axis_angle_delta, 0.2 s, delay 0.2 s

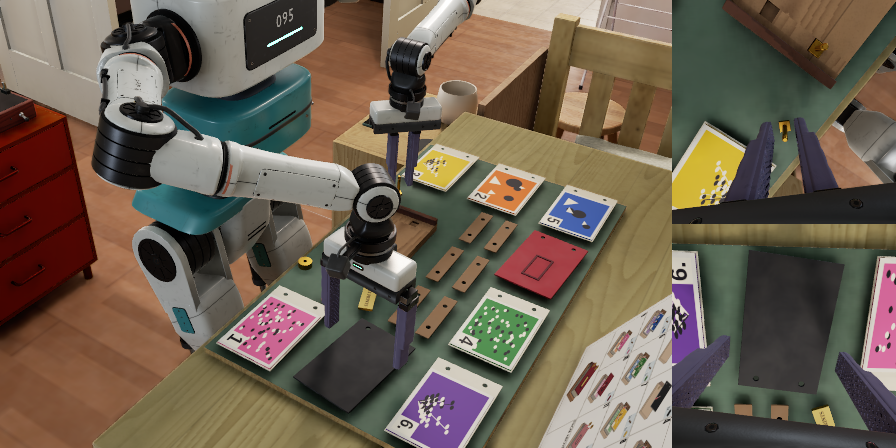R 477 -265 59, 0 0 -100, -99 13 0, 119. L 303 165 52, 0 0 -100, -73 -69 0, 24. Base. Camera 863 -970 844, -43 69 -58, 84 54 1

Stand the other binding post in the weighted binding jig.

left position: 0.0 0.0 -0.1; rotation: -0.08 -0.99 0.15 0.1; gripper: 0.0
base: 0.0 0.0 0.0
